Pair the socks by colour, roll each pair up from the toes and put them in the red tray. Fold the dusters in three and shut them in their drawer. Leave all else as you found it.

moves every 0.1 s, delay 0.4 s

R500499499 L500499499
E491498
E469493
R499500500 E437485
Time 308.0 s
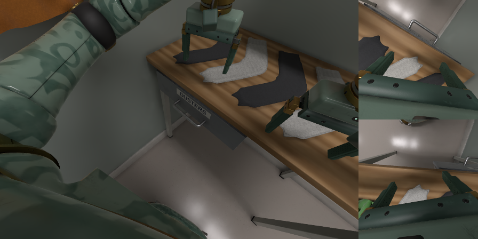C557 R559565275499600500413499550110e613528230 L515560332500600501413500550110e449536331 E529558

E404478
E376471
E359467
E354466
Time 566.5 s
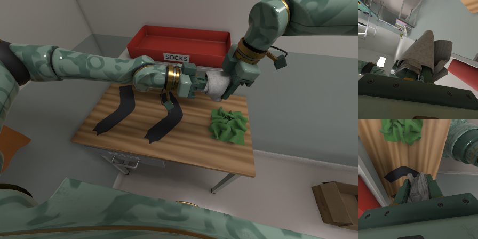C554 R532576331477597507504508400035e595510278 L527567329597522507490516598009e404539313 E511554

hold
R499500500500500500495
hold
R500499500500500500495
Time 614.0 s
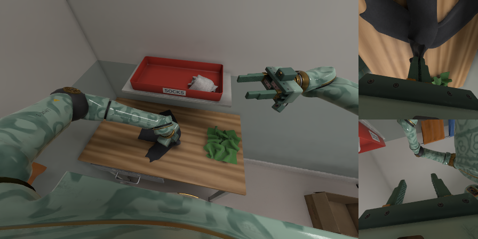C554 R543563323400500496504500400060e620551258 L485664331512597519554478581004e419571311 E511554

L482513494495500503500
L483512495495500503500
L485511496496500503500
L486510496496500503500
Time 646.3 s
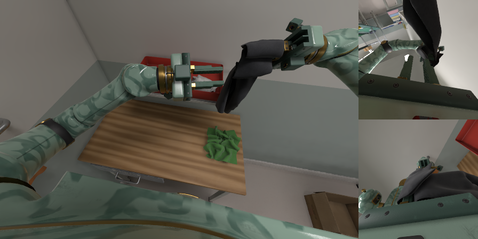C554 R541542329400500496498578563011e614558264 L524555322600500505496447585026e408585297 E511554

R499499500520500501500
R500499499520500502500
R500500499520500502497
R500500499522500501500
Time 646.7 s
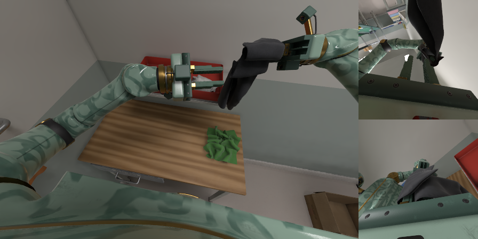C554 R541542329400500496496551586011e612560264 L524555322600500505496447585026e408585297 E511554

R500499499524500501500
R500499500524500502497
R499499500523499502500
R499500500521499502500
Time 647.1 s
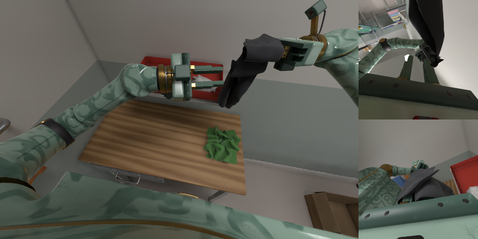C554 R541542329400500496496523597006e612562264 L524555322600500505496447585026e408585297 E511554

R500500499520500501500
R500500499518500501500
R500499499515500501507
R500499500511500501500
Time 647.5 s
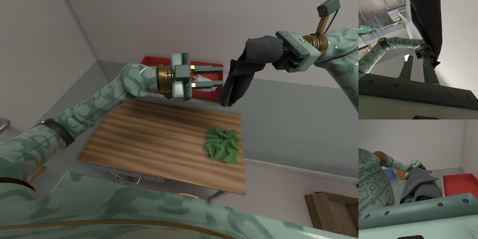C554 R541542329400500496496489599004e610563265 L524555322600500505496447585026e408585297 E511554

R500499500508500501500
hold
hold
hold
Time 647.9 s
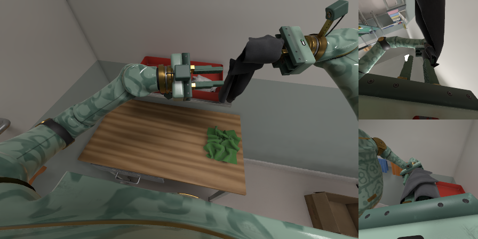C554 R541542329400500496496465594005e610564265 L524555322600500505496447585026e408585297 E511554

hold
hold
hold
hold
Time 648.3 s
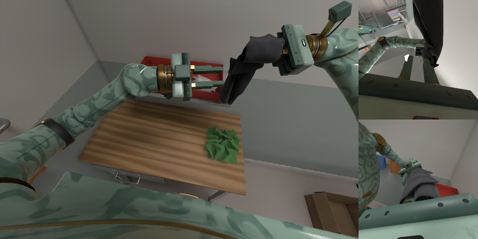C554 R541542329400500496496460592005e610565265 L524555322600500505496447585026e408585297 E511554

hold
hold
hold
hold
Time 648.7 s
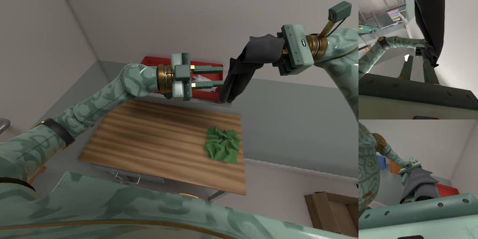C554 R541542329400500496496460592005e610565265 L524555322600500505496447585026e408585297 E511554

R500500499511500500500
R500500499523500501500
R499500499532500502500
R499499500536500503500
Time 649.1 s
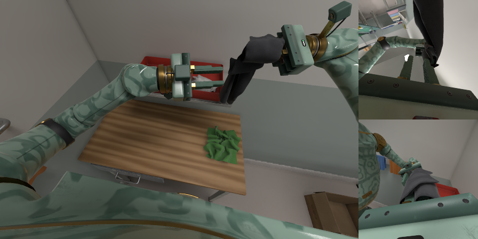C554 R541542329400500496496460592005e610565265 L524555322600500505496447585026e408585297 E511554

R500499500536499503500
R500499499532499502500
R500500499524500501500
R500499499515500501500
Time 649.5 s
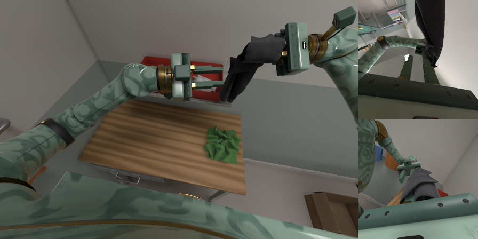C554 R541542329400500496497431573005e609566265 L524555322600500505496447585026e408585297 E511554

R500499499507500501500
hold
hold
hold
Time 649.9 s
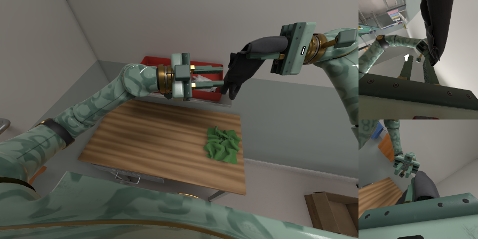C554 R541542329400500496498408539005e608568265 L524555322600500505496447585026e408585297 E511554

hold
hold
hold
hold
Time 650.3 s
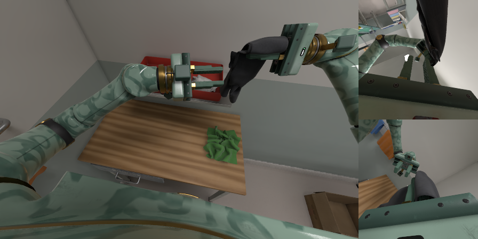C554 R541542329400500496499407536005e607568265 L524555322600500505496447585026e408585297 E511554

hold
hold
hold
hold
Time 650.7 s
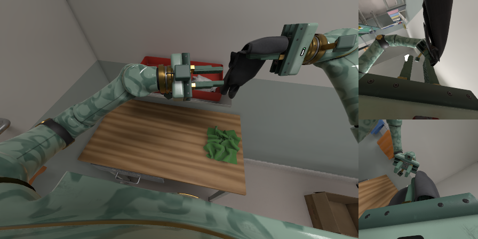C554 R541542329400500496499407536005e607568265 L524555322600500505496447585026e408585297 E511554

hold
hold
hold
hold
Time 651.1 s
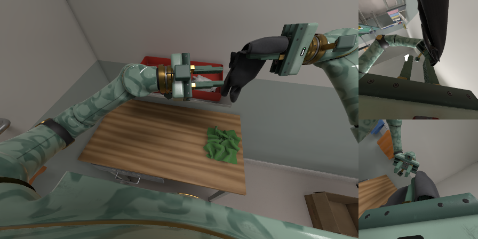C554 R541542329400500496499407536005e607568265 L524555322600500505496447585026e408585297 E511554

hold
hold
hold
hold
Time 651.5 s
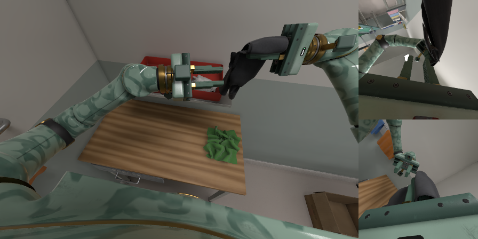C554 R541542329400500496499407536005e607568265 L524555322600500505496447585026e408585297 E511554

hold
hold
hold
hold
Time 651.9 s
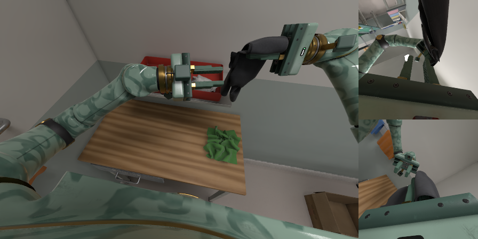C554 R541542329400500496499407536005e607568265 L524555322600500505496447585026e408585297 E511554

hold
hold
hold
hold
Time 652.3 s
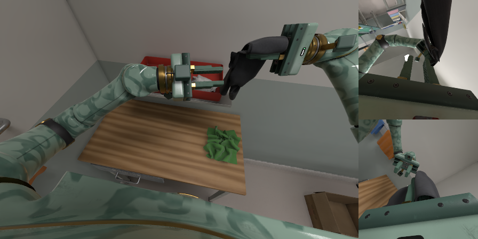C554 R541542329400500496499407536005e607568265 L524555322600500505496447585026e408585297 E511554

R500500500493500499500
R500500500484500499500
R500499499475500498500
R499499499467500498500e505493499
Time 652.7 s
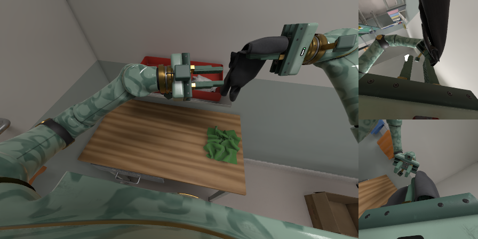C554 R541542329400500496499407536005e607568265 L524555322600500505496447585026e408585297 E511554

R499500500462500497500
R500500500459501497500
R501499499458501497500
R500500499458500497500
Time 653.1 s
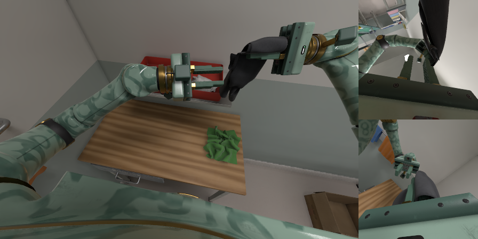C554 R541542329400500496497420560005e609566265 L524555322600500505496447585026e408585297 E511554

R500500499458500497500
R500500500457501497500
R500499500457501497500
R500499499457500497500
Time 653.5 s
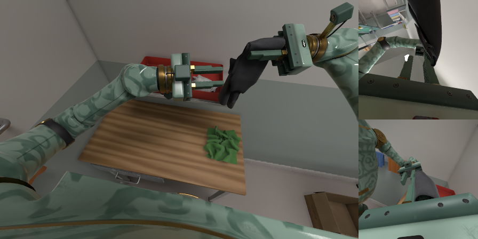C554 R541542329400500496496468595005e611563265 L524555322600500505496447585026e408585297 E511554

R500500499458500497500
R500500500458500497500
R500500500458500497500
R500500499457501496500e505490499
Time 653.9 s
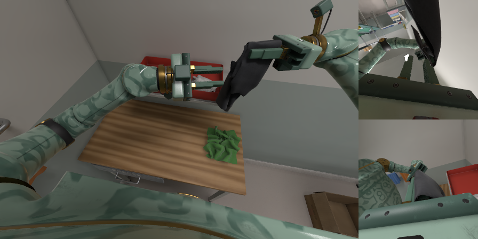C554 R541542329400500496496530595005e612561264 L524555322600500505496447585026e408585297 E511554

R500500499457501497500
R500499499458500497500
R500499499460500497500
R500499500463500497500
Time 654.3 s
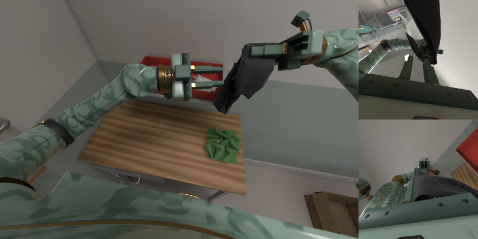C554 R541542329400500495497580560005e614557264 L524555322600500505496447585026e408585297 E511554

R500500500471500498500
R500500499479500498500e503492499
R500499499489501499500
hold
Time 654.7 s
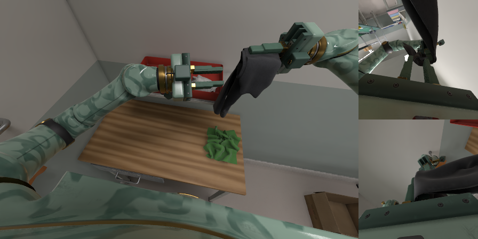C554 R541542329400500496500600504005e615554264 L524555322600500505496447585026e408585297 E511554

R499500500499500500500
hold
hold
hold
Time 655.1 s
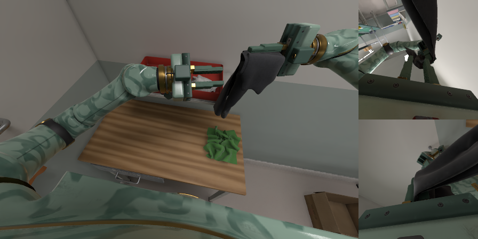C554 R541542329400500496501598478005e616552263 L524555322600500505496447585026e408585297 E511554

hold
hold
hold
hold
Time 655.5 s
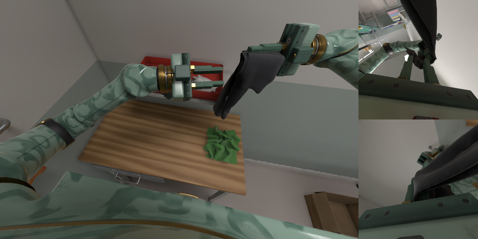C554 R541542329400500496501597478005e616552263 L524555322600500505496447585026e408585297 E511554

hold
hold
hold
hold
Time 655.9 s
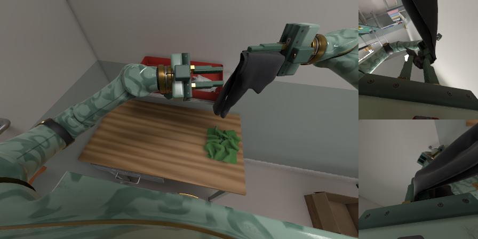C554 R541542329400500496501598478005e616552264 L524555322600500505496447585026e408585297 E511554

hold
hold
hold
hold
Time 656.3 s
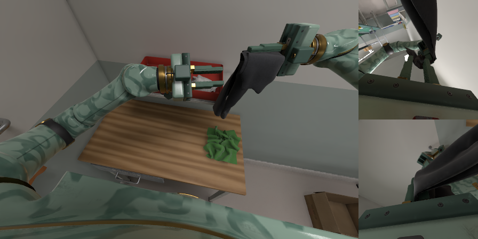C554 R541542329400500496501598478005e616552264 L524555322600500505496447585026e408585297 E511554

hold
hold
hold
hold
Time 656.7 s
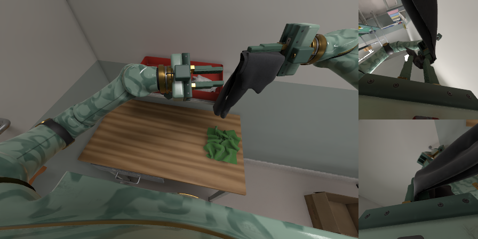C554 R541542329400500496501598478005e616552264 L524555322600500505496447585026e408585297 E511554

L500499497498501499500
L501498495496503499500
L501496493494504498500e499497502
L501495491492505498500e498495503
L501494488490506497500e498495503
R500500499 L501492486488507497500e499496503
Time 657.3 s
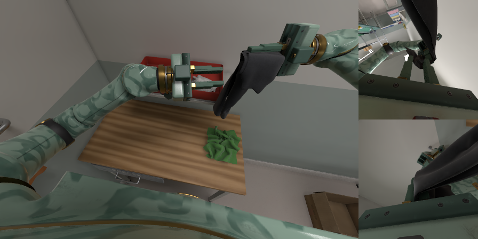C554 R541542329400500496501598478005e616552264 L525554321600499504496449586026e408585297 E511554

L501491485485508497500e499495504
L501490484483509497500e499495504
L500489484481509496500e499494504
L499487485479509496500e498493505
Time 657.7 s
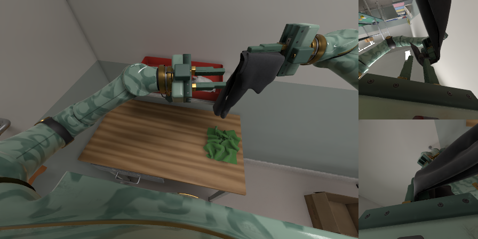C554 R541542329400500496501598478005e616552263 L525552317600496497501460592026e407583298 E511554

L499486485477510496500e498493505
L498484486475511497500e499493505
L498484489473511497500e499492505
L497484492471510498500e498492505
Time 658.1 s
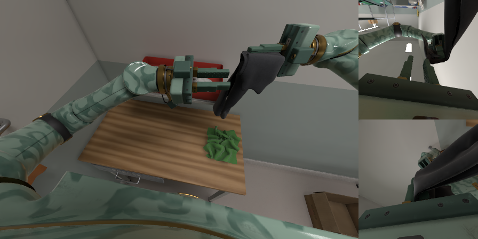C554 R541542329400500496501598478005e616552263 L525548311598489486512485598026e406580300 E511554

L497484495469510499500e498492505
L497484497468510499500e498491505
L498486501467509500500e498490505
L498488504465509501500e498490505
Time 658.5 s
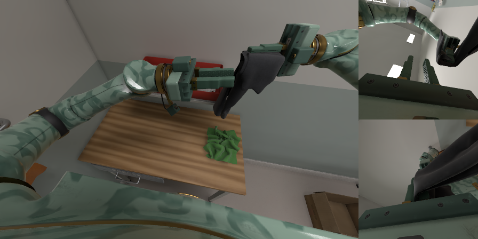C554 R541542329400500496501598478005e616552263 L525542306595479478527521594026e405577302 E511554

L499490507464509502500e498490505
L500493510464508503500e498490504
L501495512464507504500e497490504
L501499513463506505500e497490504
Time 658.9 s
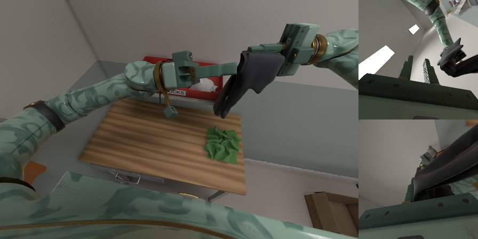C554 R541542329400500496501598478005e616552263 L524536306592468478538562569026e404572305 E511554

L502502514463506505500e496490504
L502505514464506506500e497489503
L502508514464505507500e497489503
L502511513465505507500e496490502
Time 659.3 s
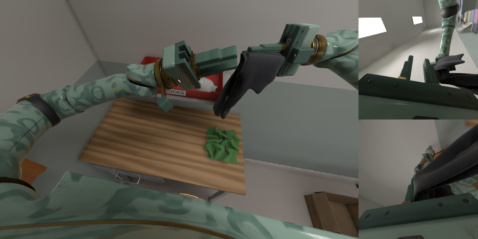C554 R541542329400500496501598478005e616552263 L524533310592463486539589523026e403568306 E511554

L502513512466505507500e497491502
L502514511466504507500e497490502
L501515509468503507500e496491502
L501516507469503507500e497492502
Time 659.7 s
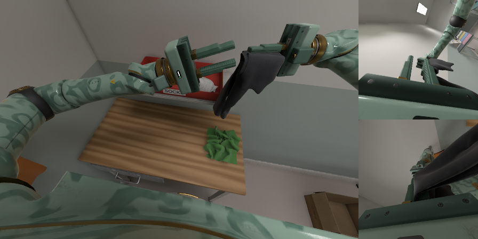C554 R541542329400500496501598478005e616552263 L525536316595468497529591471026e402563308 E511554

L500516505471503507500e497493501
L499515504473503506500e497492501
L498513502475503505500
L498513502476502505500
